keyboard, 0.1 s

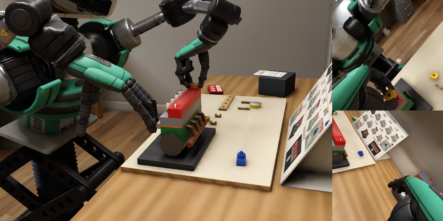R -99 231 582, 1 100 1, 99 -1 16, 96, tips 15 -12 123, 21 106 124, 4 106 125, -13 107 122, -28 104 102. L 63 277 995, 1 100 -3, 81 -2 -59, 16, tips 20 -30 124, 24 -62 125, 5 -61 125, -10 -43 56, -22 -42 51. Base. Camera 1256, -2 34 94, 100 6 0

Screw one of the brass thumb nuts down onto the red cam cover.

L> x1 thumb 0 6 2 index 0 -3 1 middle 0 -3 1
